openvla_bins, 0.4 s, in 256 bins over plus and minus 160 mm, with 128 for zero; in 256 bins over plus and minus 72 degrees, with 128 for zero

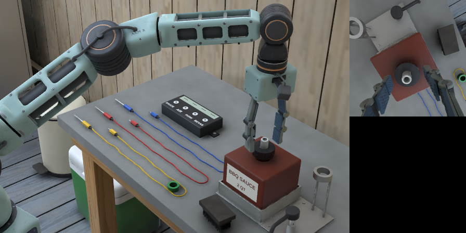R 205 50 1246, 0 84 54, -90 24 -37, 64. Base. Camera 879, 0 -85 -53

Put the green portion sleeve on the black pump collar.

107 114 119 131 68 82 117 128 128 128
